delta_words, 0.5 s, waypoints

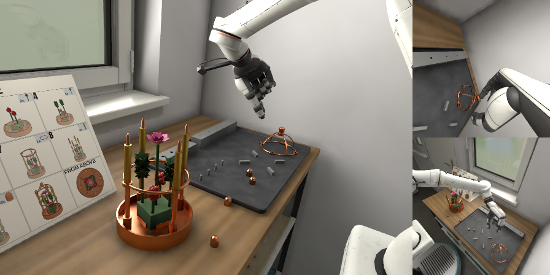R 207 247 934, 54 84 -12, 21 0 98, 27, tips 21 33 177, 21 99 179, 9 62 106, -14 57 94, -30 55 85. Base. Camera 412, 4 36 93, 99 -11 0

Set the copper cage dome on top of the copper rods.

R right 98 down 34 away 70 tipaway 1 cw 4 tipleft 3 open 1t499500500i500500500m500500500r500500499l501500500 B500500500
